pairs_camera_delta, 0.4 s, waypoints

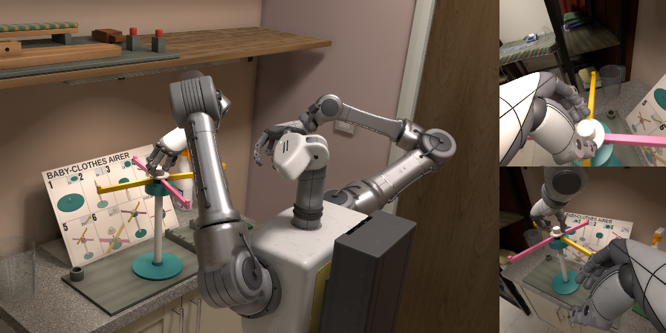R 51 -12 1601, -36 92 -18, -86 -25 45, 34, tips 15 26 134, 25 76 135, 7 76 136, -11 43 71. L -251 4 1582, -40 76 52, 55 -26 80, 37, tips 14 -24 134, 26 -77 135, 7 -77 135, -11 -44 71. Base. Camera 922, 8 -93 -36

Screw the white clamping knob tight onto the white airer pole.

R: position x=+0 y=+0 z=-1 grip=+1 thumb thumb_x=+0 thumb_y=-1 thumb_z=+0 index index_x=+0 index_y=+0 index_z=+1 middle middle_x=+0 middle_y=+0 middle_z=+0 ring ring_x=+0 ring_y=+0 ring_z=+0 | L: position x=+1 y=+1 z=-1 rotation rx=-0.3 ry=+2.0 rz=+0.8 grip=-7 thumb thumb_x=+1 thumb_y=-5 thumb_z=+0 index index_x=-1 index_y=+4 index_z=+0 middle middle_x=+0 middle_y=+5 middle_z=+0 ring ring_x=+0 ring_y=+0 ring_z=+0 | base forward=+0 left=+0 turn_left=+0.0
